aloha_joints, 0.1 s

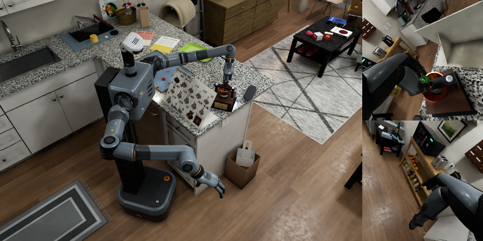R joints 51 92 -51 98 86 -51 20, 627 -446 314, 0 0 -100, 100 7 0, 96, tips 16 -13 122, 29 106 123, 6 107 124, -18 107 121. L joints 27 63 0 66 97 -104 -82, 516 513 216, -2 -2 -100, -20 98 -1, 21, tips 17 -27 123, 25 -65 124, 6 -64 125, -14 -43 57. Torso joints 841. Base. Camera 739 -1152 1494, -23 66 -71, 95 30 -2
[0.479, 1.106, 0.001, 1.153, 1.684, -1.808, -1.430, 0.22, 0.017, -0.027, 0.123, 0.025, -0.065, 0.124, 0.006, -0.064, 0.125, -0.014, -0.043, 0.057, 0.897, 1.614, -0.898, 1.707, 1.497, -0.892, 0.341, 1.00, 0.016, -0.013, 0.122, 0.029, 0.106, 0.123, 0.006, 0.107, 0.124, -0.018, 0.107, 0.121, 0.841, 0.000, 0.000, 0.000]

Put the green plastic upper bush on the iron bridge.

[0.478, 1.098, -0.004, 1.145, 1.678, -1.802, -1.440, 0.07, 0.018, -0.040, 0.120, 0.024, -0.059, 0.122, 0.006, -0.057, 0.122, -0.013, -0.043, 0.057, 0.897, 1.612, -0.898, 1.705, 1.497, -0.892, 0.341, 1.00, 0.017, -0.012, 0.122, 0.029, 0.107, 0.123, 0.006, 0.107, 0.124, -0.018, 0.107, 0.121, 0.841, 0.000, 0.000, 0.000]
